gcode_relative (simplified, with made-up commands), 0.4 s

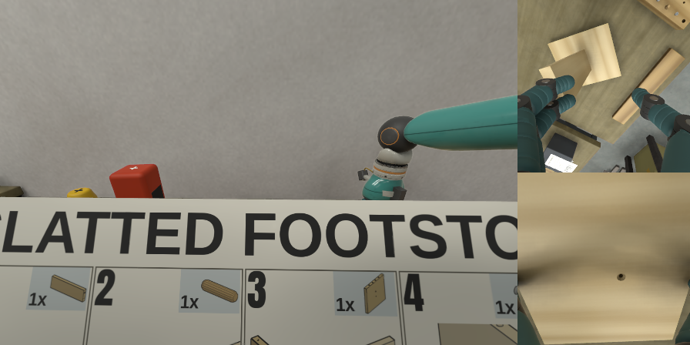R 573 -280 767, 1 0 -100, 19 -98 0, 126, tips 0 -93 133, 12 92 135, -12 92 135. L 305 436 1060, 7 0 -100, -89 -46 -6, 61, tips 0 40 145, 12 -39 147, -12 -39 147. Base. Head 0 22. Camera 201 0 1069, 93 0 -38, 0 -100 0

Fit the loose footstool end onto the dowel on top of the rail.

T1 G91 G1 X-29.0 Y-0.7 Z-0.9 A-0.1 B0.4 C0.5 S126.1
T1 M100 (middle) 0.0 1.4 -0.3
T2 G91 G1 X0.0 Y0.0 Z0.0 A0.0 B0.0 C0.0 S62.0
